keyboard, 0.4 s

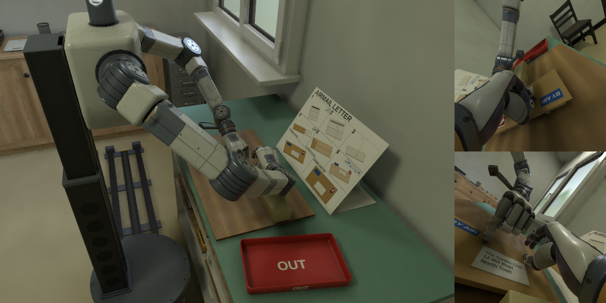R 129 804 1029, -17 72 68, -18 -70 69, 17, tips 15 31 124, 24 64 125, 7 64 126, -10 40 66, -21 39 60. L 46 816 987, 16 92 -35, -37 38 85, 0, tips 21 -44 80, 17 -48 125, 7 -44 74, -10 -40 66, -23 -38 59. Base. Camera 854, 1 60 80, 100 -2 0

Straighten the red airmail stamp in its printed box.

R> d4 r2 w2 z6 thumb 0 -1 1
